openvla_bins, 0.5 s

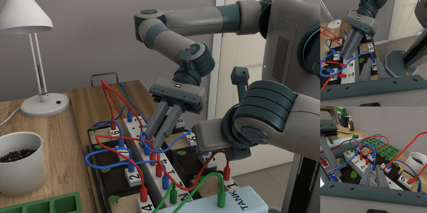R -22 83 686, -46 78 -42, -84 -24 48, 19. L 102 90 665, -16 32 93, 97 -11 20, 19. Base. Camera 520, -1 -89 -46

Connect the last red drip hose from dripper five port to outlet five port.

136 81 146 135 130 126 37 130 108 99 124 129 127 37 128 128 128
